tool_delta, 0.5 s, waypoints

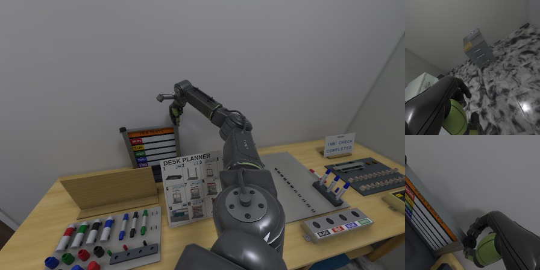R -144 354 719, 2 100 0, -52 1 86, 22, tips 15 28 124, 24 65 125, 6 66 125, -10 40 60, -21 39 54. L -683 329 -408, 3 100 1, 90 -4 43, 19, tips 17 -23 106, 17 -71 108, 6 -44 74, -10 -40 66, -21 -39 60. Base. Head -66 31. Camera 681, 0 52 85, 100 0 0

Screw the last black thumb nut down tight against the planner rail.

R502501501501501616485t503525491i498489496m499485494r499502496l500501498 L500499501500500500501t500500500i500500500m500500499r500499499l500500500 B500500500 E501500
